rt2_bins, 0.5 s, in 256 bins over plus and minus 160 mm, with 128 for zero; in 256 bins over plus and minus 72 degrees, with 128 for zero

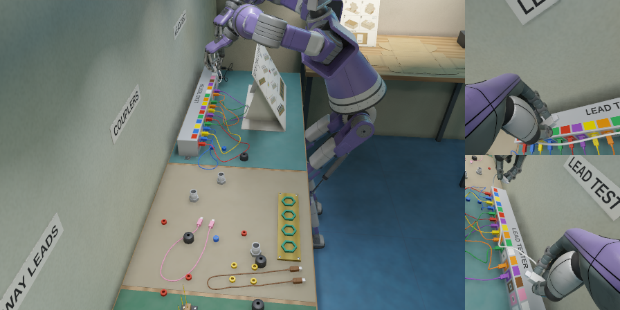R 492 -150 273, 1 0 -100, 70 72 1, 8, tips 15 34 125, 24 57 125, 6 57 126, -10 42 56. L 492 149 273, 2 1 -100, -94 -35 -3, 8, tips 15 -35 125, 23 -59 125, 6 -58 126, -10 -42 56. Base. Camera 260 1637 966, 9 -79 -60, -99 -10 -1

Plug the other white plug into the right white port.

0 128 128 128 128 128 128 255 128 128 128 128 128 128 128 128 128 128 128 128 128 128 128 128 128 128 255 128 128 128 128 128 128 128 128 128 128 128 128 128 92 128
